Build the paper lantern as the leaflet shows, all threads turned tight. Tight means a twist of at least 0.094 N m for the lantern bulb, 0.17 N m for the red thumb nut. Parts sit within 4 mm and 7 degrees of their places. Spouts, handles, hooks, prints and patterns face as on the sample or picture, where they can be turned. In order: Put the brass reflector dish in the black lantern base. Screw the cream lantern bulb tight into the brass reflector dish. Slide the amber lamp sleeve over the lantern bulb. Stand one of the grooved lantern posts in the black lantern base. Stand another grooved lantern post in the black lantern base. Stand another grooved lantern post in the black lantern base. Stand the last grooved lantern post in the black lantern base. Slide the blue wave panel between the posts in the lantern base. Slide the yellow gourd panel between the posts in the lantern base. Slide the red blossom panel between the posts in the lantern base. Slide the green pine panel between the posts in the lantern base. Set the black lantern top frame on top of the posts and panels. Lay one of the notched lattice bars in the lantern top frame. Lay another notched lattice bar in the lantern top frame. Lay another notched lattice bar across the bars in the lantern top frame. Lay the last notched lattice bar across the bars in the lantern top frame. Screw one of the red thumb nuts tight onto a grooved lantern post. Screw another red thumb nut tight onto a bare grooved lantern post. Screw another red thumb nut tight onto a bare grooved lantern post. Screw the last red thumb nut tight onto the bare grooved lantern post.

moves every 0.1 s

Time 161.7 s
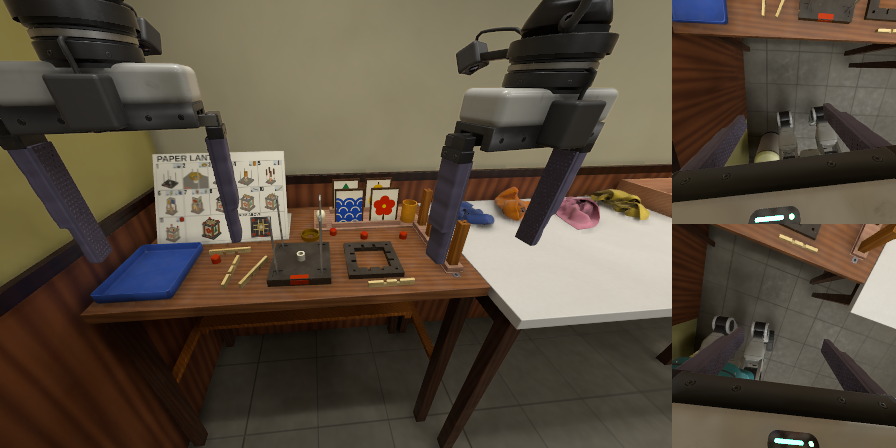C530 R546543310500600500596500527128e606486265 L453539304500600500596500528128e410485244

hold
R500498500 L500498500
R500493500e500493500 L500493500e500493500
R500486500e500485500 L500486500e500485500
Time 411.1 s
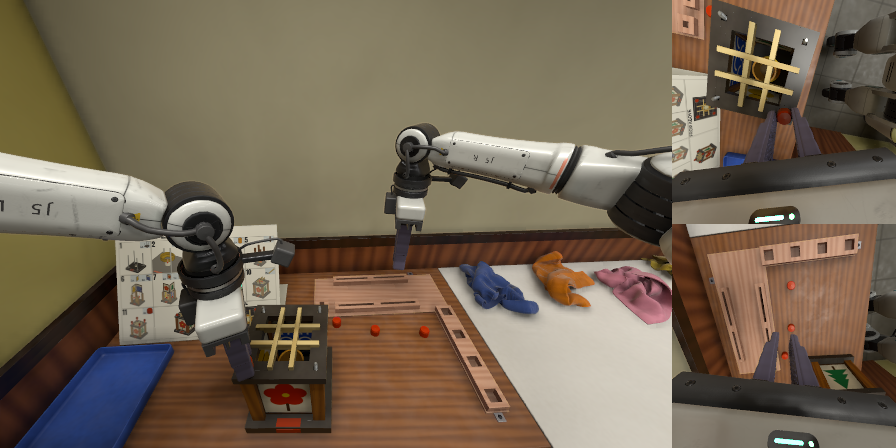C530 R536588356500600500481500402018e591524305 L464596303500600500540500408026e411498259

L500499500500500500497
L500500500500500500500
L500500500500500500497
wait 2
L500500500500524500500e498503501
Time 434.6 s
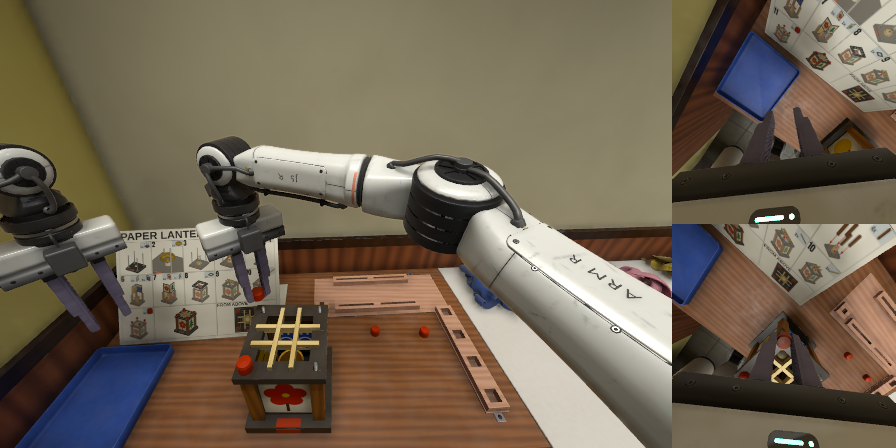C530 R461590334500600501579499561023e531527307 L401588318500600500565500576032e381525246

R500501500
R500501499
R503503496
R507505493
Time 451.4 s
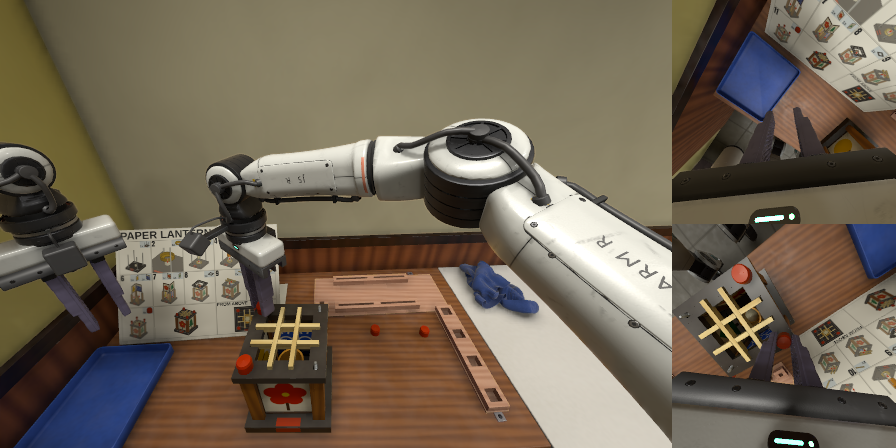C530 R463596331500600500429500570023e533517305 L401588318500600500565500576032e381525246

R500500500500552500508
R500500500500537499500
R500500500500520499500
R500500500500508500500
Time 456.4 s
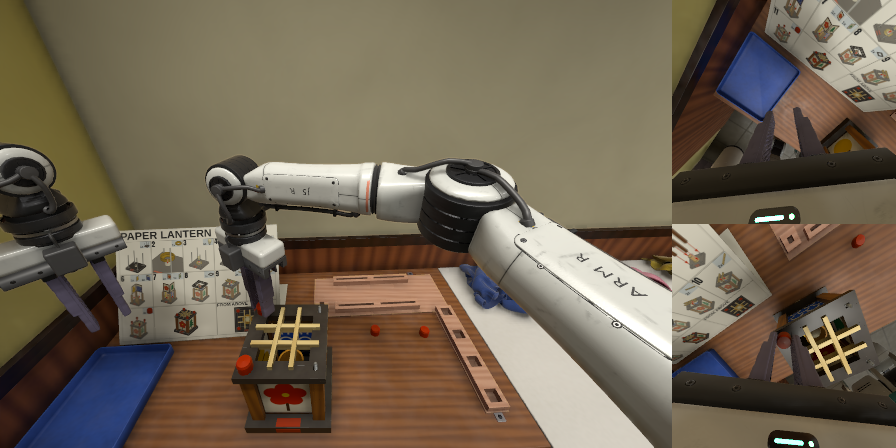C530 R463596331500600500573500432024e535527308 L401588318500600500565500576032e381525246

R500500500500555500500
R500500500500554500500e499492498
R500500500500554500500
R500500500500555500500
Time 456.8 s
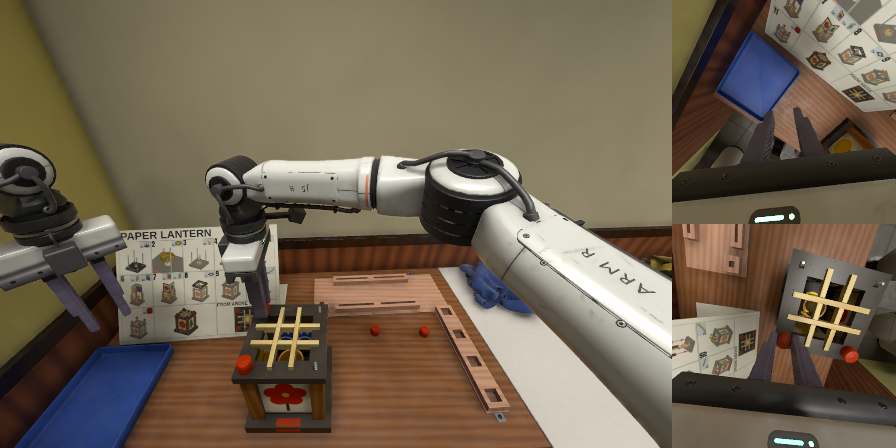C530 R463596331500600500498500400024e535525308 L401588318500600500565500576032e381525246

R500500500500555500500
R500501500500555500500
R500501500500555500500
R500501500500555500500
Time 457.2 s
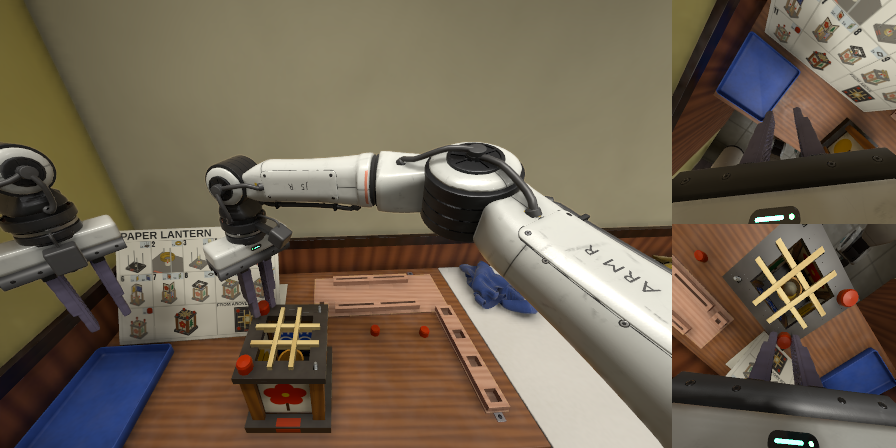C530 R463596331500600500424500436024e534523307 L401588318500600500565500576032e381525246

R500501500500555500500
R500501500500555500500
R500501500500555500500
R500501500500555500500
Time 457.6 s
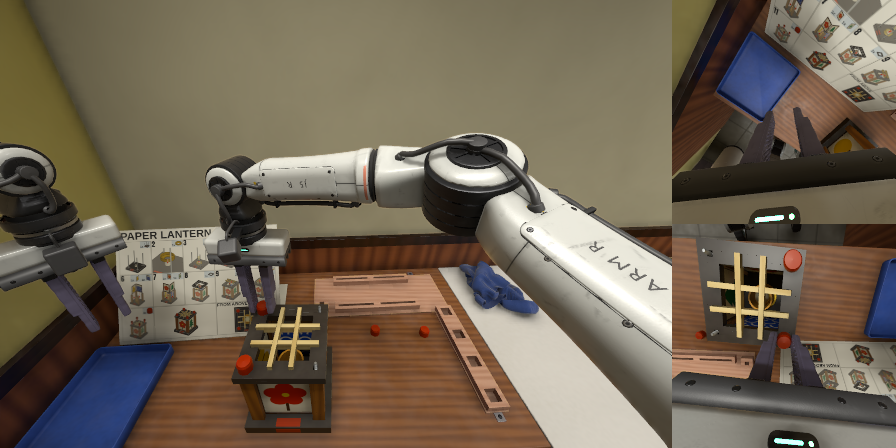C530 R463596331500600500401500515024e534521306 L401588318500600500565500576032e381525246

R500501500500555500500e498490496
R500501500500555500500
R500501500500554500500
R500501500500551500508
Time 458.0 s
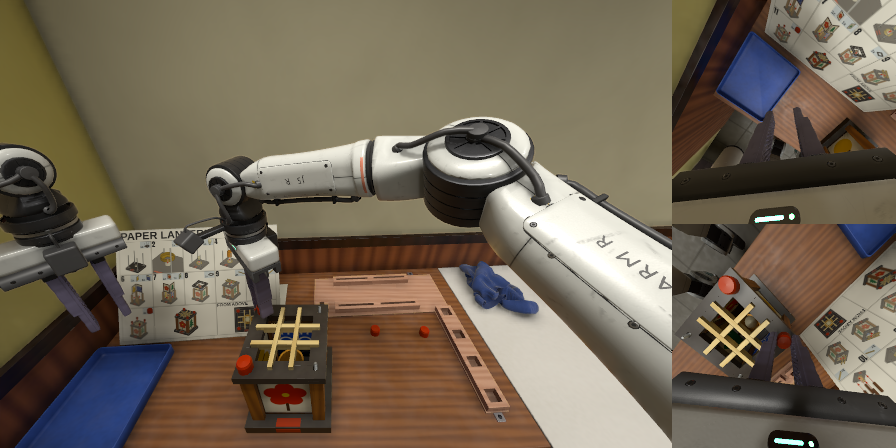C530 R463596331500600500445500584024e533517305 L401588318500600500565500576032e381525246

R500501500500537500500
R500501500500521500500
R500501500500509500500
hold
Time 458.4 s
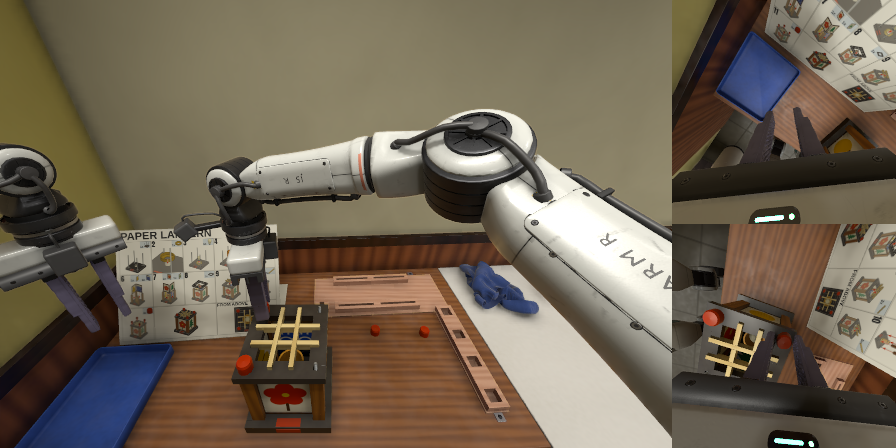C530 R464597331500600500481500598032e533516304 L401588318500600499565500576032e381525246

hold
hold
hold
R500499500500477500500
R500499500500453500500
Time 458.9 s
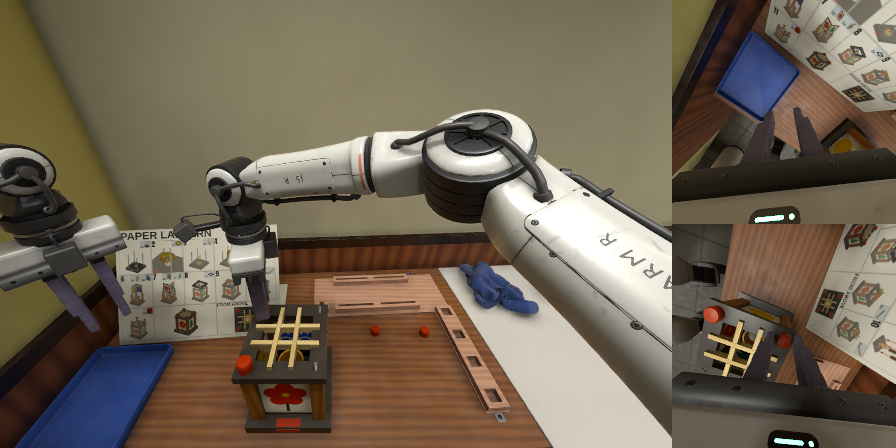C530 R463596331500600500467500594032e533516305 L401588318500600500565500576032e381525246

R500500501500444500500
R500500500500443500500
R500500500500443500500
R501500500500442500500
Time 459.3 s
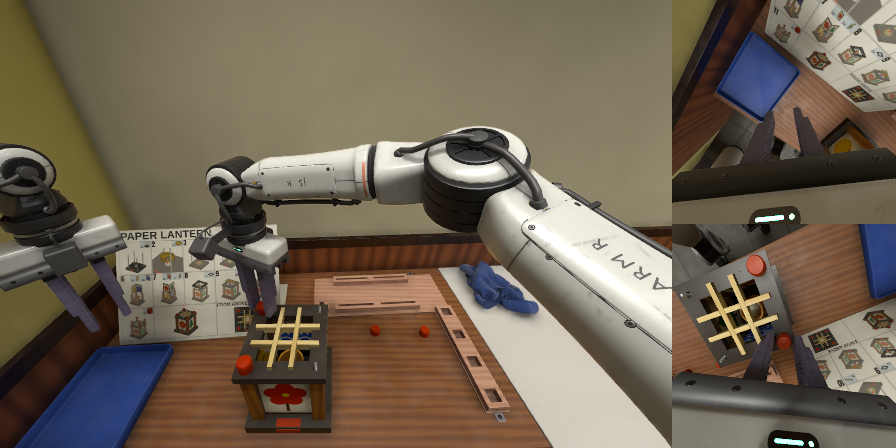C530 R463596331500600500406500535032e534520306 L401588318500600500565500576032e381525246

R500500500500442500500
R500500500500443500500
R500500500500443500500
R500500500500442500500
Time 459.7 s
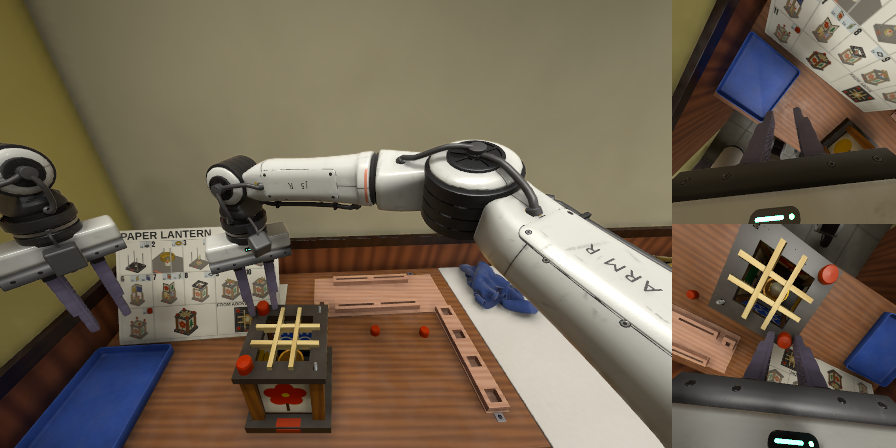C530 R464596331500600500413500450032e534523307 L401588318500600500565500576032e381525246

R500500500500442500500
R500500500500442500500
R500500500500442500500
R500500500500443500500
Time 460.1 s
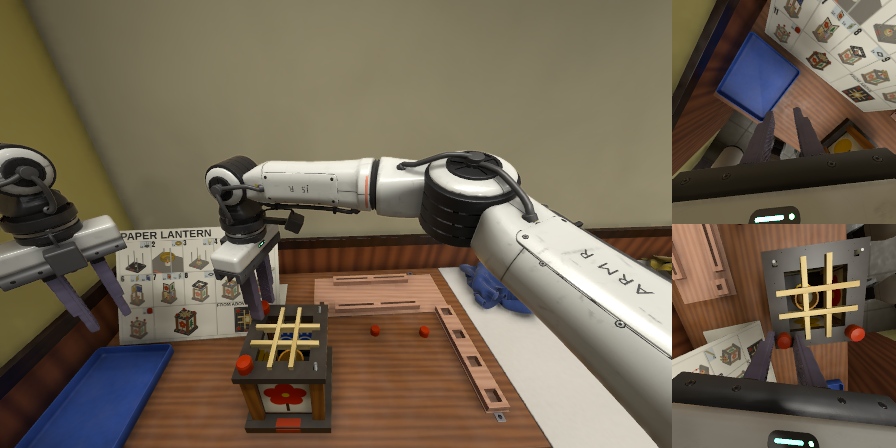C530 R464596331500600500485500401032e535525308 L401588318500600500565500576032e381525246

R500500500500443500500e501501500
R500500500500442500500
R500499500500442500500
R500499500499443500500
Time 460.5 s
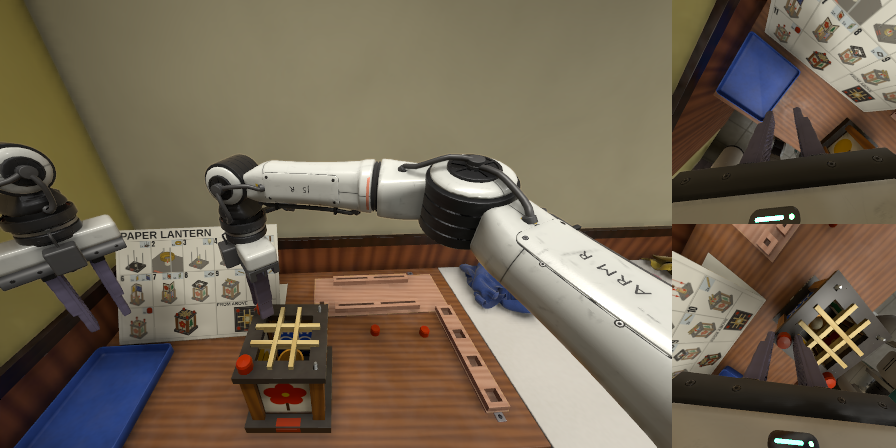C530 R464596331500600500567500426032e535526308 L401588318500600500565500576032e381525246

R500500500500443500500
R500500500500445500497
R500500500500461500500
R500500500500479500500
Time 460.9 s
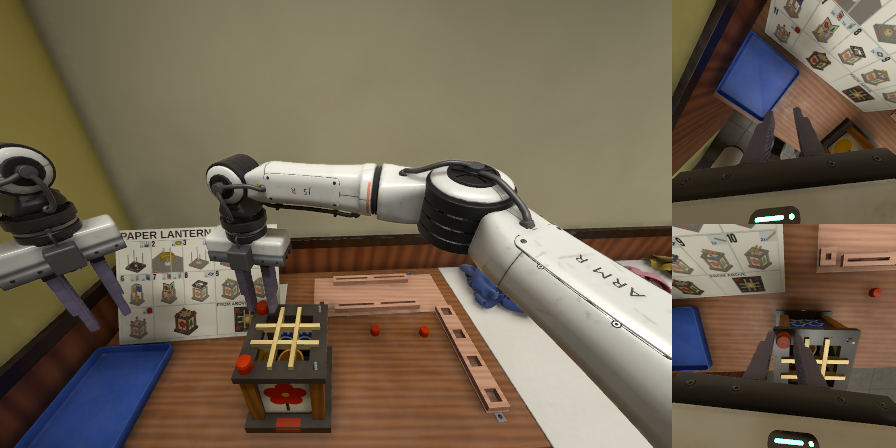C530 R463595331500600500600500493032e535528309 L401588318500600500565500576032e381525246

hold
R500500500500498500500
hold
hold
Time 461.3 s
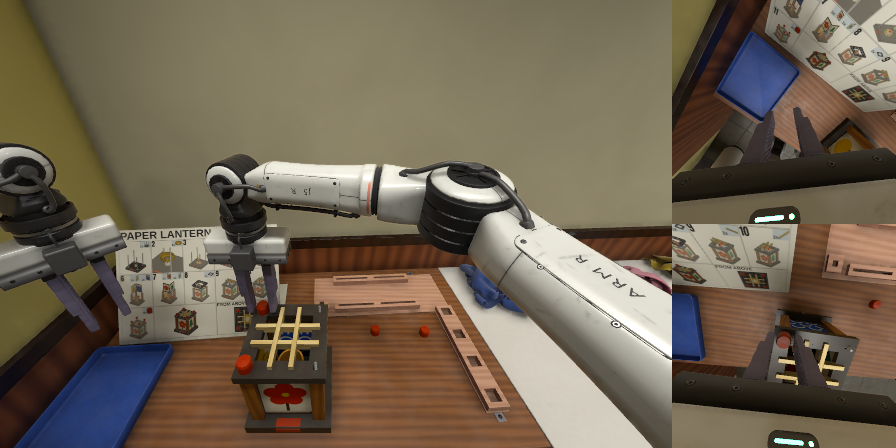C530 R464595331500600500600500501029e535528309 L401588318500600500565500576032e381525246

R500500500500500500497
hold
R500500500500500500497
hold
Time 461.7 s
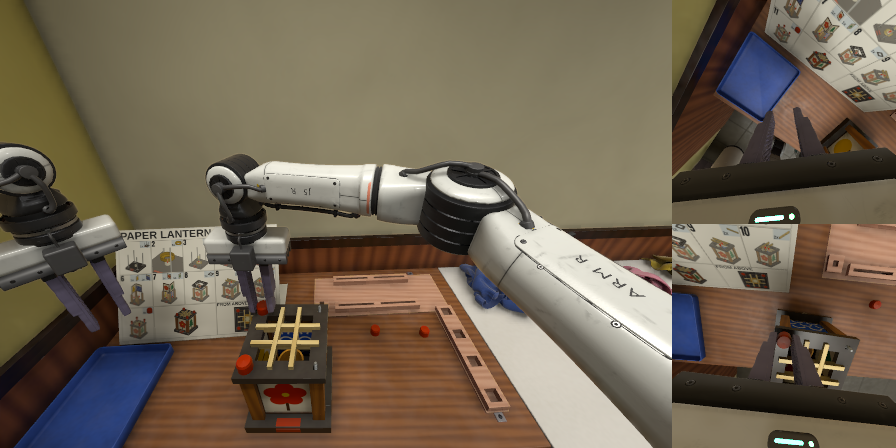C530 R463595331500600500600500501024e535528309 L401588318500600500565500576032e381525246

R500500500500501500497
hold
hold
R500500500500523500500
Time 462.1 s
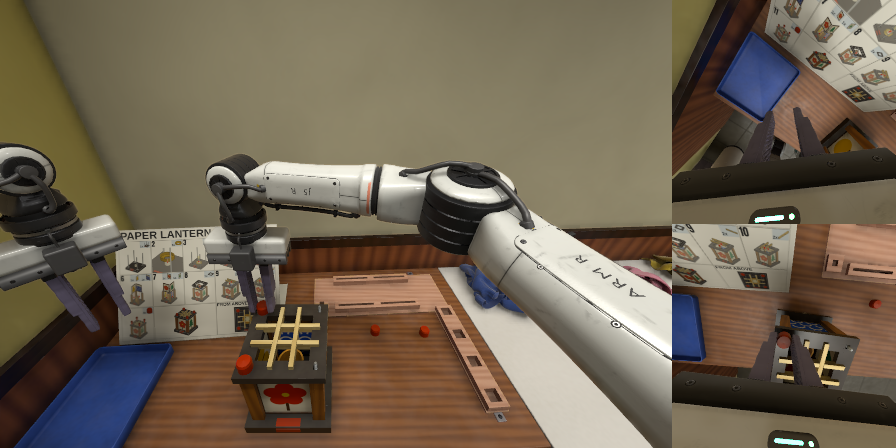C530 R463595331500600500600500500024e535528309 L401588318500600500565500576032e381525246

R500501500500546499500
R500501500500555500500
R500501500500557500500
R500500500500558500500e499492498
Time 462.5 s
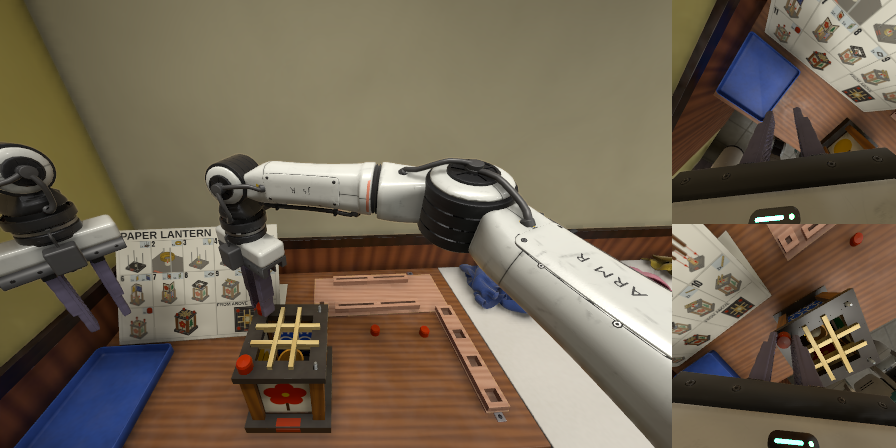C530 R463596331500600500571500429024e535527308 L401588318500600500565500576032e381525246

R500500500500558500500
R500500500500558500500
R500500500500558500500
R500500500500558500500
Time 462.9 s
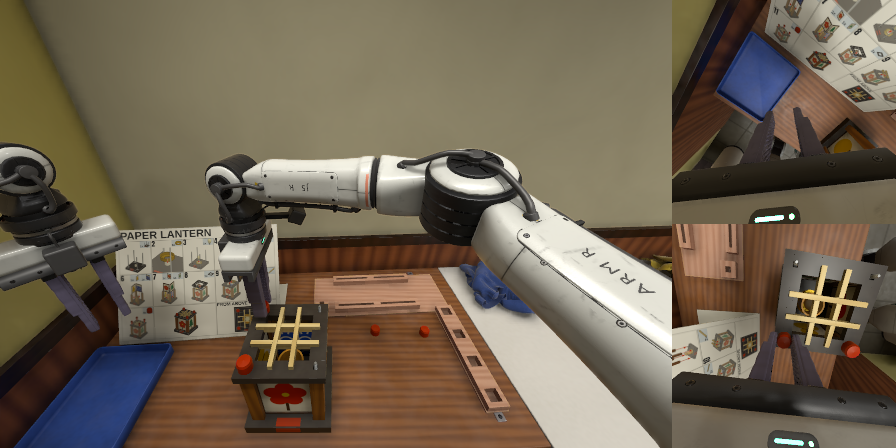C530 R463596331500600500489500401024e535524308 L401588318500600500565500576032e381525246

R500501500500558500500
R500501500500558500500
R500501500500558500500
R500501500500558500500
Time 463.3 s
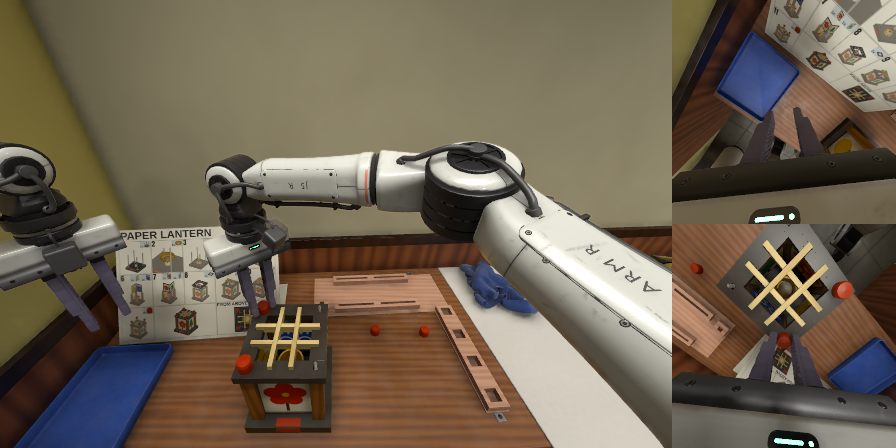C530 R463596331500600500416500446024e534523307 L401588318500600500565500576032e381525246

R500501500500558500500
R500501500500558500500
R500501501500555500500e498491497
R500500501500544500500
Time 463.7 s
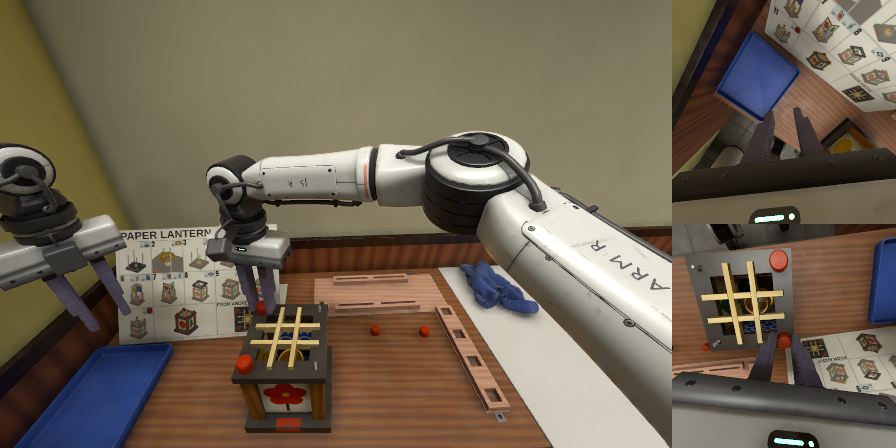C530 R463596331500600500404500530024e534520306 L401588318500600500565500576032e381525246

R500500500500532500500
R500500500500521500500
R500500500500513499500
R500500500500506499500
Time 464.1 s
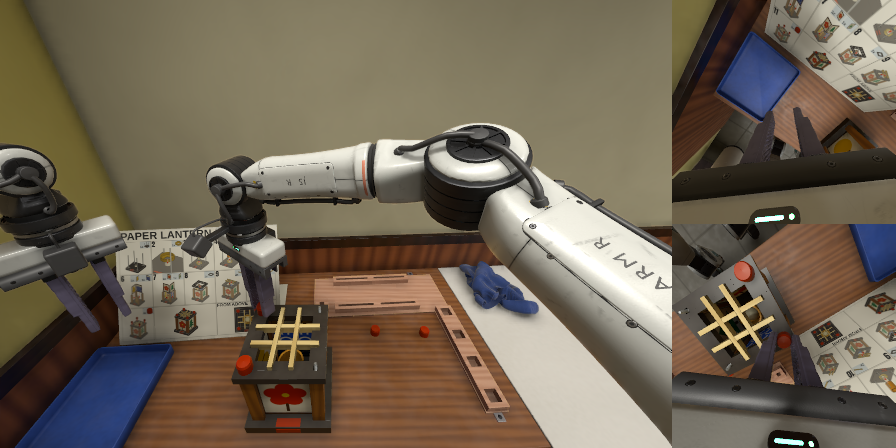C530 R463596331500600500421500561024e533519306 L401588318500600499565500576032e381525246

R500500500500502500500
hold
hold
R500500500500501500493
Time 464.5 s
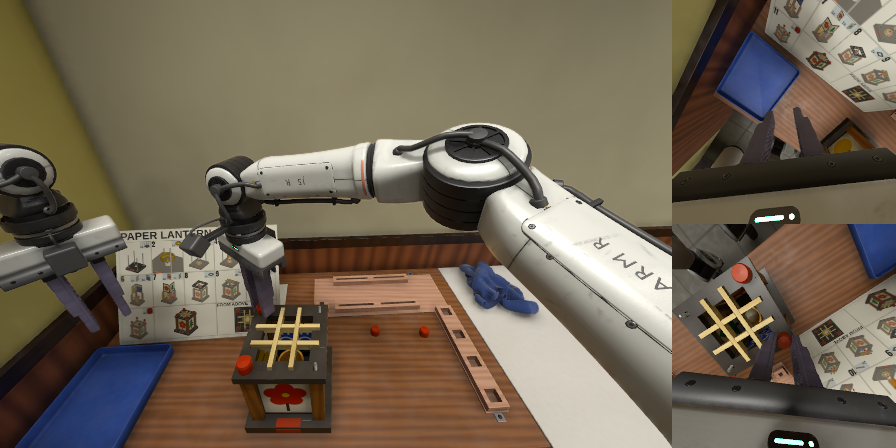C530 R463596331500600500422500562024e533519306 L401588318500600500565500576032e381525246

R500501500500503500500
R500501500500506500500
R500501500500509500504
R500501500500517500500
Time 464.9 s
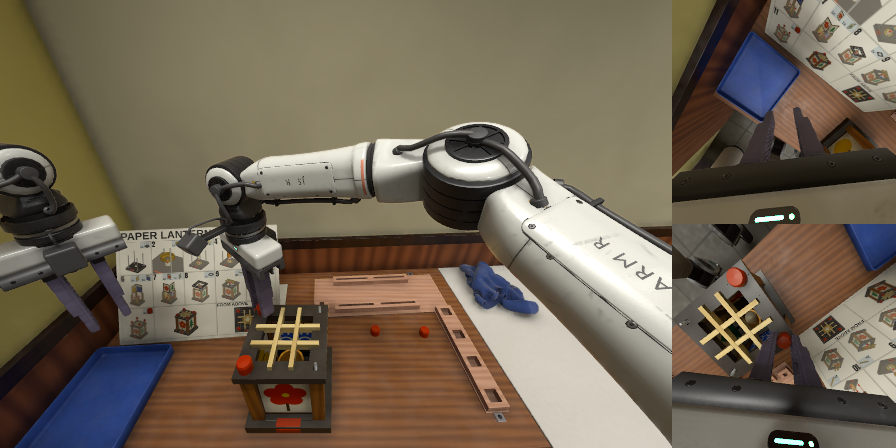C530 R463596331500600500429500571023e533518305 L401588318500600500565500576032e381525246

R500501500500522500500
R500501500500516500500
hold
hold
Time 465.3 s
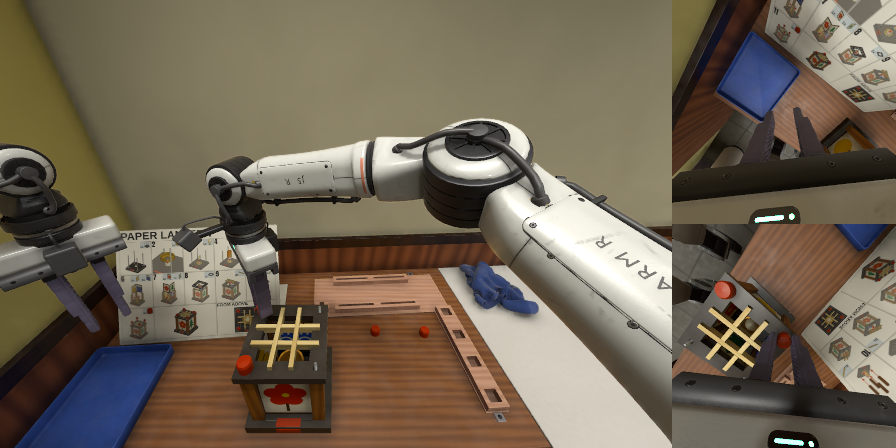C530 R463596331500600500443500582023e533518305 L401588318500600500565500576032e381525246

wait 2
R500501500500501500492
R500501500500502500500
R500501500500504500500
R500501500500507500500
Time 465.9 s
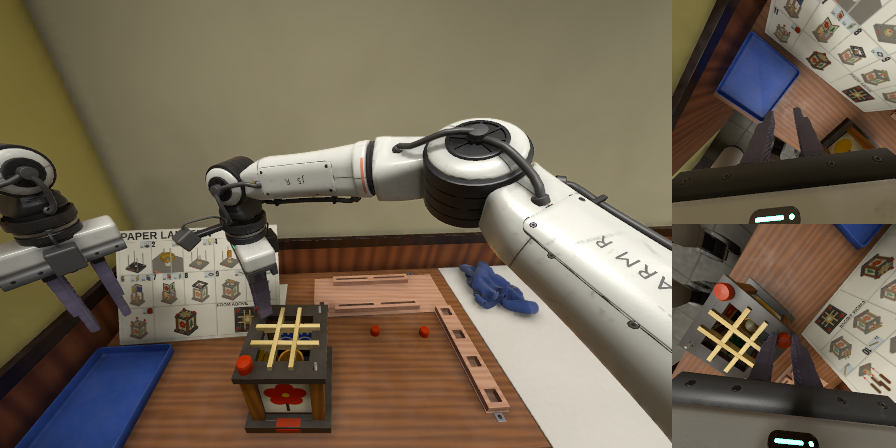C530 R463596331500600500446500584023e533518305 L401588318500600500565500576032e381525246

R500501500500513500500
R500501500500517500500
R501501500500512500500
R501501500500505500500
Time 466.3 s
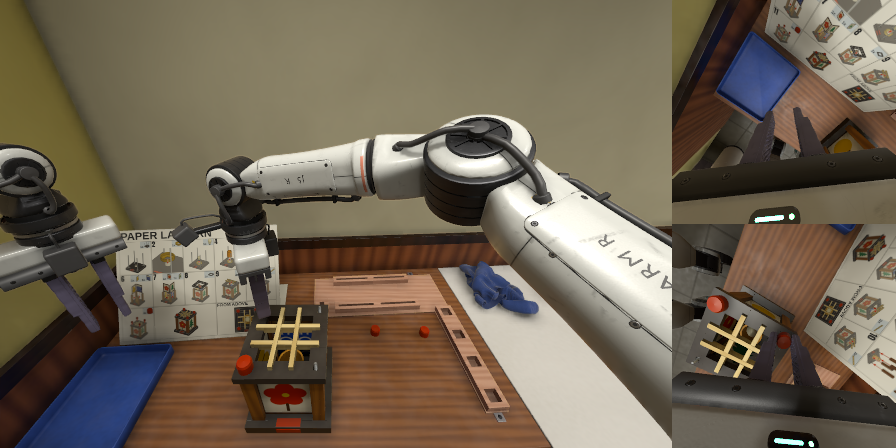C530 R463596331500600500462500592023e533517305 L401588318500600500565500576032e381525246

hold
hold
R500501500500501500490
R500501500500503500500
R500501500500506500500
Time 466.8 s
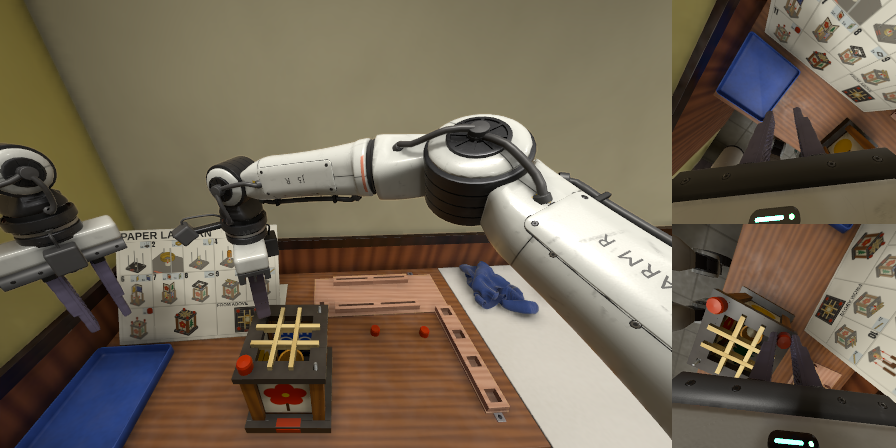C530 R463596331500600500464500593023e533517305 L401588318500600500565500576032e381525246

R500500500500510500500
R500500500500517500500
R500500500500522500500
R500500500500516500500
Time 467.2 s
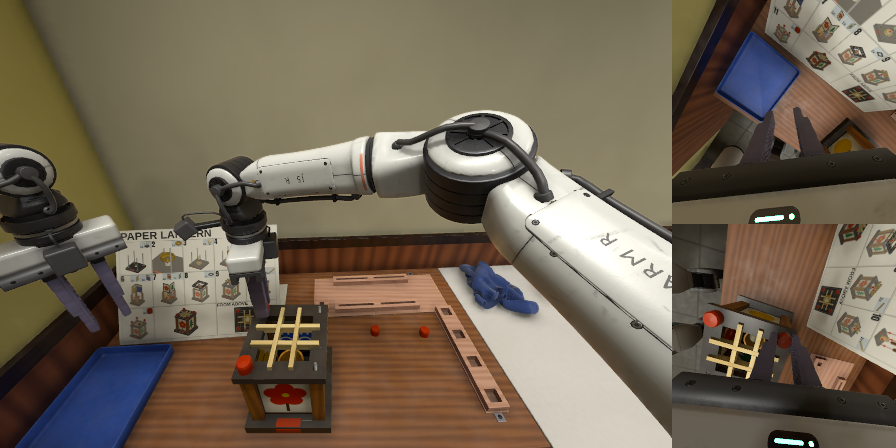C530 R464596331500600500486500599022e533516304 L401588318500600500565500576032e381525246

hold
hold
R500500500500501500510
hold
hold
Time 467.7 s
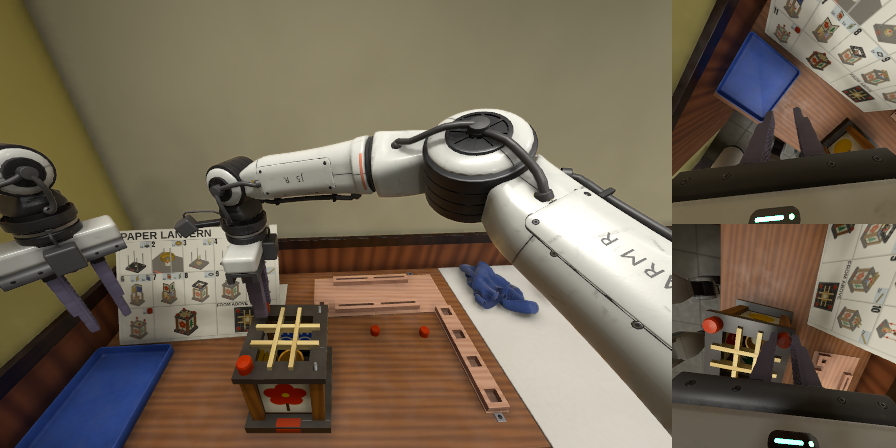C530 R464596331500600500491500600022e533516304 L401588318500600500565500576032e381525246

hold
hold
hold
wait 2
R503489501500497500500
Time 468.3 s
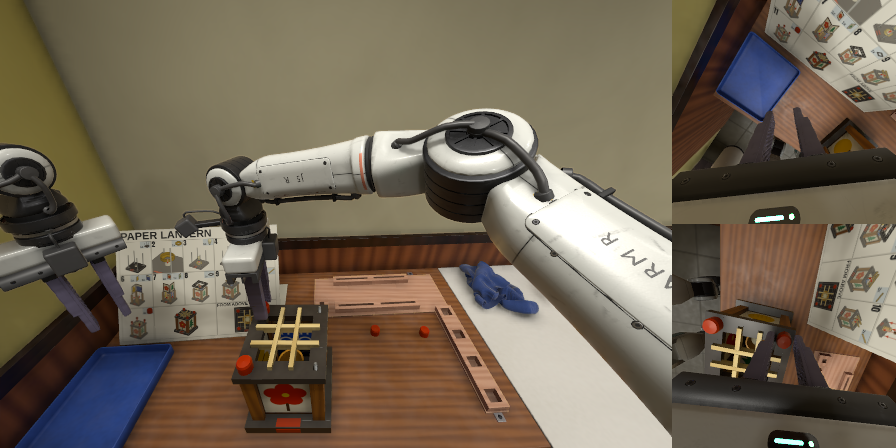C530 R464596331500600500492500600032e533516304 L401588318500600500565500576032e381525246

R509480503500491500508
R522485507500478500500
R534495511499466500500
R540500513499461500500
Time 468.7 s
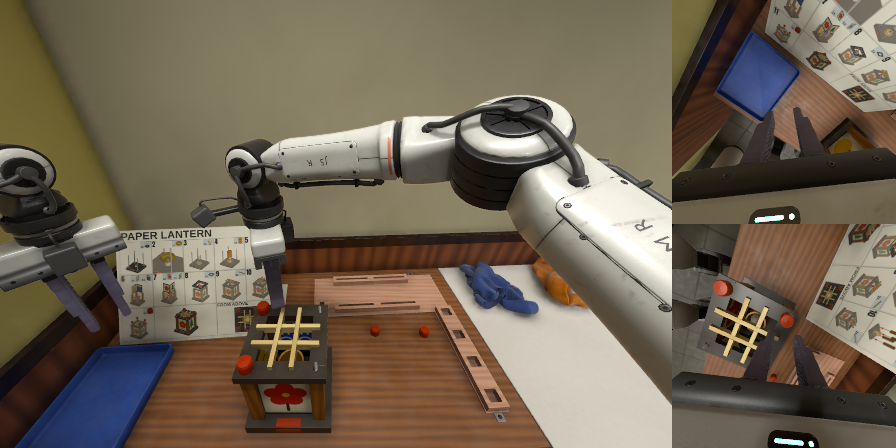C530 R473590334500600500461500592032e542513306 L401588318500600500565500576032e381525246

R540501512500460500500
R539501512500459500500
R538502512500459499500
R536504511500460499500
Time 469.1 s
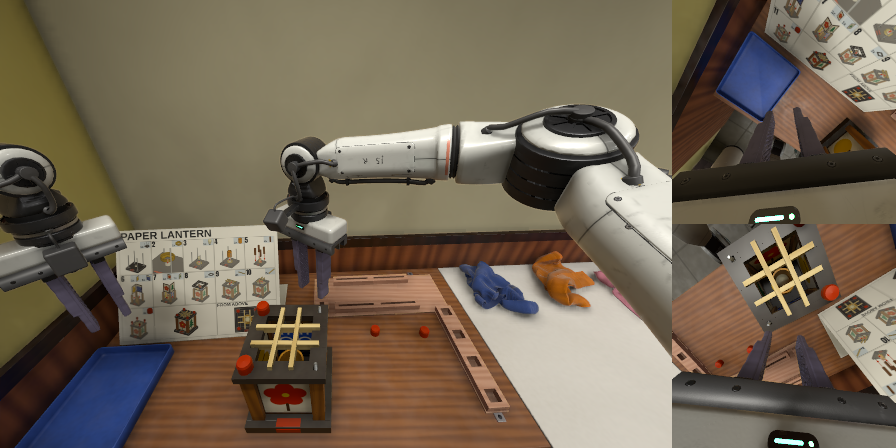C530 R490591340500600500414500552040e559515309 L401588318500600500565500576032e381525246

R535507510500460500500
R534511511500461500500e528507500
R534516511500463500500
R535524511500467500500
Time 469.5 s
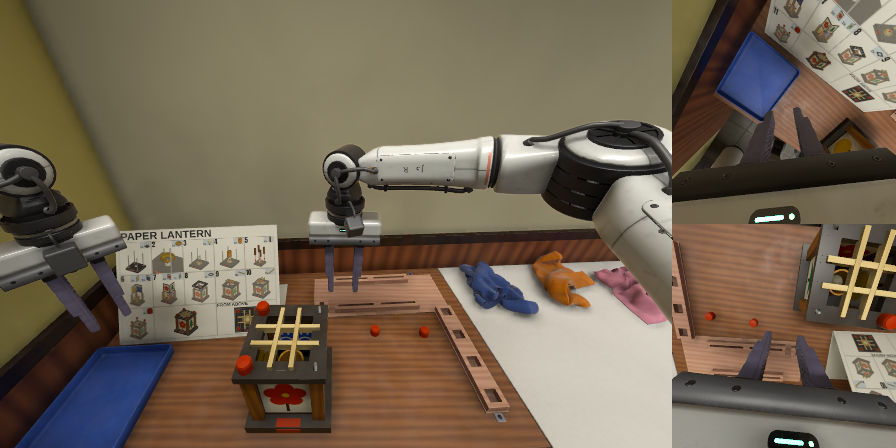C530 R506596345500600500400500495040e572519310 L401588318500600500565500576032e381525246

R536533511500470500500
R533540510500472499500
R528543509500473500500
R524546508500475500500
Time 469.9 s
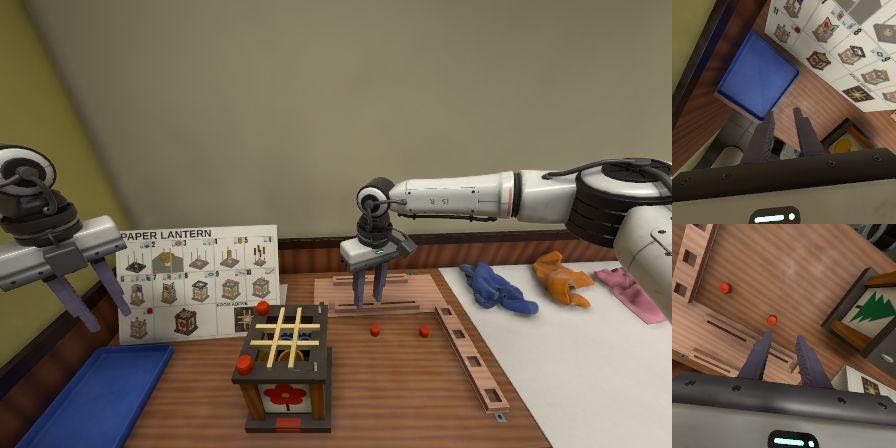C530 R520613349500600499412499452040e582529309 L401588318500600500565500576032e381525246

R520547507501479500500
R511540504501488500500
R504531501
R500517500
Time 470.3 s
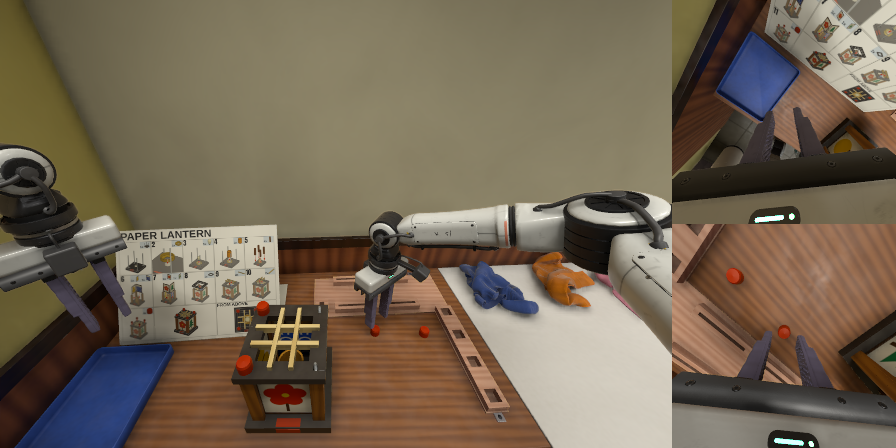C530 R526631351500600500423500436040e583538310 L401588318500600500565500576032e381525246

hold
hold
hold
R500500500
R500505500
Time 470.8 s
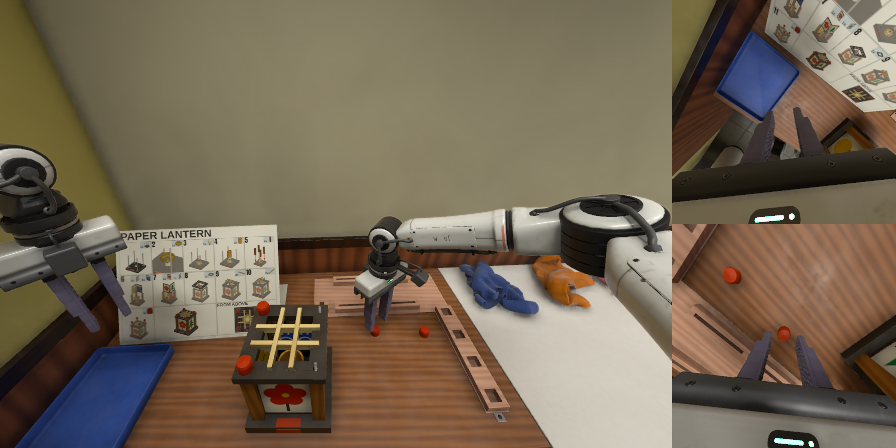C530 R526632351500600500423500436040e583538310 L401588318500600500565500576032e381525246

R500513500
R500518500e495506501
R500519500e494506502
R499514500
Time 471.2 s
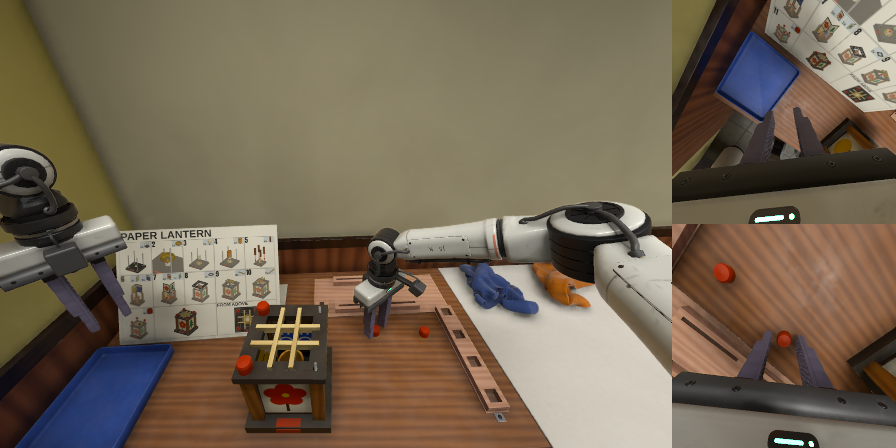C530 R526640351500600500423500436040e581541311 L401588318500600499565500576032e381525246

R500506500
hold
R500500500500500500497
hold
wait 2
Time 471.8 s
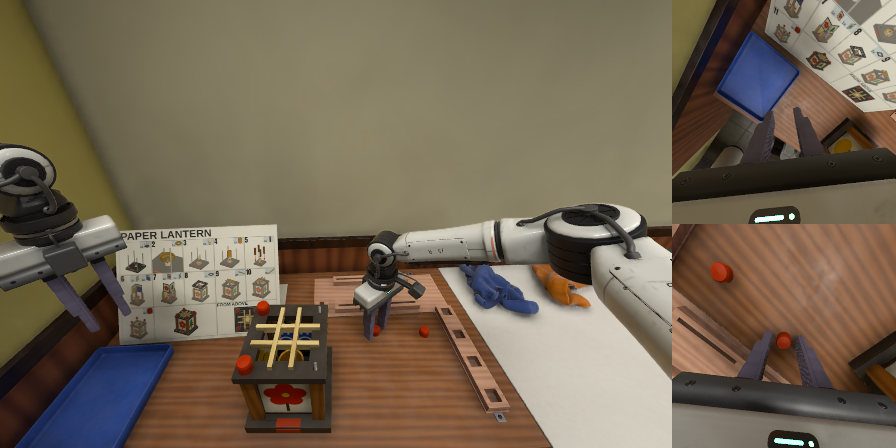C530 R526640351500600500423500436037e581542311 L401588318500600500565500576032e381525246

hold
R500500500500500500497
hold
R500500500500500500497
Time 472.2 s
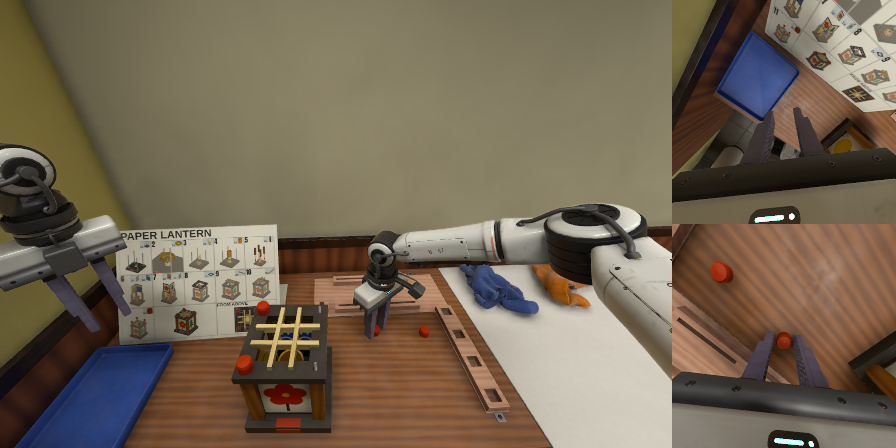C530 R526640351500600500423500436031e581542311 L401588318500600500565500576032e381525246

hold
R500500500500500500497
hold
R500500500500500500497
